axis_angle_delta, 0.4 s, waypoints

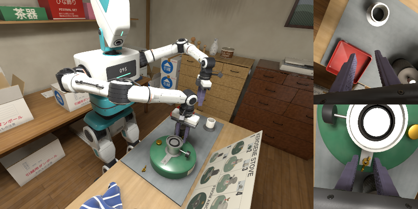R 526 48 96, 0 0 -100, -100 -9 0, 34. L 486 330 183, 0 0 -100, 64 -76 0, 42. Base. Camera 755 -507 682, -50 68 -54, 79 61 5

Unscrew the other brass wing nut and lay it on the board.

right position: 0.0 0.1 0.0; rotation: -0.57 -0.80 -0.19 0.1; gripper: 0.0
left position: 0.0 -0.1 0.0; rotation: -0.42 -0.07 -0.90 0.3; gripper: 4.1
base: 0.0 0.0 0.0
